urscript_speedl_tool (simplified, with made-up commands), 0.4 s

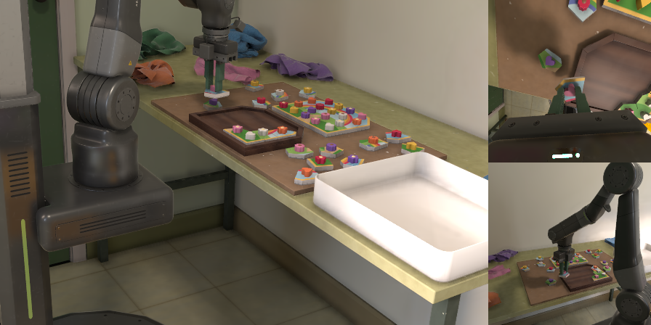R -55 533 1814, -1 100 1, 80 1 -60, 21. Base. Camera 632, 2 38 92, 100 -4 0

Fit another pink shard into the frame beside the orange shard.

speedl(in_tool([0.024, 0.255, 0.001, -0.01, 0.00, 1.26]), a=5)
rq_move(227)
set_base([0.000, 0.000, 0.000])
